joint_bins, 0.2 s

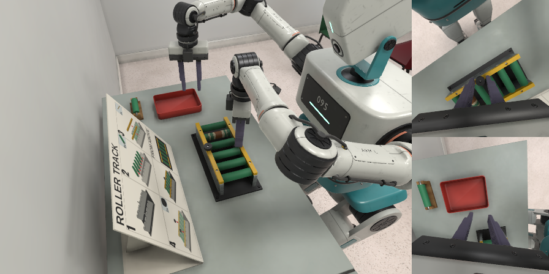R joints 138 56 -125 96 -64 95 138, 443 -342 933, 0 1 -100, -96 26 1, 44. L joints 109 0 -87 92 -71 92 -109, 348 -80 887, 0 0 -100, 37 93 0, 34. Torso joints 203. Base. Camera 588 497 1495, -16 -70 -70, -97 25 -3

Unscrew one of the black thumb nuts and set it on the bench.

128 128 128 128 128 128 128 88 128 127 128 128 128 128 128 68 128 128 128 128
